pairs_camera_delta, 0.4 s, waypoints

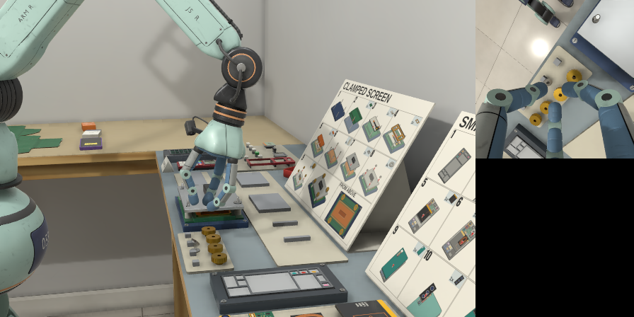R -61 77 1075, -28 95 15, 92 22 33, 22, tips 0 -19 147, 16 9 146, -16 10 146. Base. Camera 410, -1 -97 -24

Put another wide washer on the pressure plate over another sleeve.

position x=-5 y=+27 z=-24 rotation rx=-0.7 ry=-1.5 rz=+2.2 grip=-1 thumb thumb_x=+0 thumb_y=+0 thumb_z=+0 index index_x=+0 index_y=+0 index_z=+0 middle middle_x=+0 middle_y=+0 middle_z=+0 | base forward=+0 left=+0 turn_left=+0.0
